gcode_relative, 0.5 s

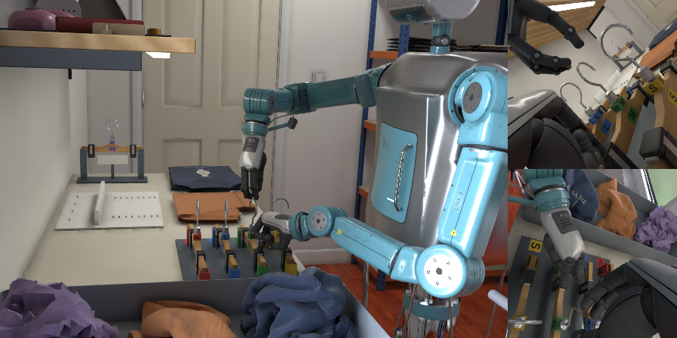R 392 -200 205, -15 -26 -95, 47 83 -30, 24, tips 15 27 125, 24 66 125, 7 66 125. L 386 -114 85, 34 -38 -86, -57 64 -51, 0, tips 21 -45 80, 17 -50 125, 6 -43 75. Base. Camera 600 1128 548, -15 -97 -21, -99 14 4

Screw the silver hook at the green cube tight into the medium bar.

T1 G91 G1 X-0.1 Y-4.4 Z-1.0 A0.2 B-0.1 C63.7 S24.5
